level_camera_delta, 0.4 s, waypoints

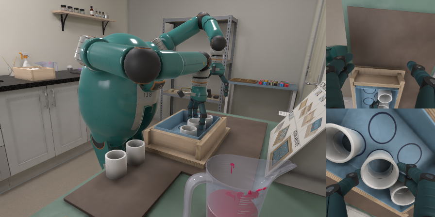R 142 276 757, 1 100 0, -21 0 98, 66, tips 0 -45 145, 12 39 147, -12 38 147. L 259 204 1006, -1 100 0, 88 0 -48, 110, tips 0 64 146, 12 -63 147, -12 -63 147. Base. Camera 1214, 1 28 96, 100 -3 0

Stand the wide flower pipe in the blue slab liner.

R497474497500500500512t500494500i500507500m500508500 L500500500500500500501t500500500i500500500m500500500
